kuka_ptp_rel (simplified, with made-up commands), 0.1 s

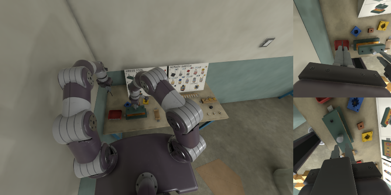R joints -29 30 37 78 1 35 -46, 431 16 184, -1 0 -100, 96 -27 -1, 21. L joints 4 31 29 65 0 54 159, 544 220 278, 1 0 -100, -31 -95 -1, 4. Torso joints 861. Camera 15 -9 886, 56 -8 -82, -14 -99 0

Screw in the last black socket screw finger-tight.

R: PTP_REL {A1 0.45, A2 -0.41, A3 0.20, A4 0.53, A5 -0.12, A6 -0.26, A7 -11.90}
L: GRIP(0.0)
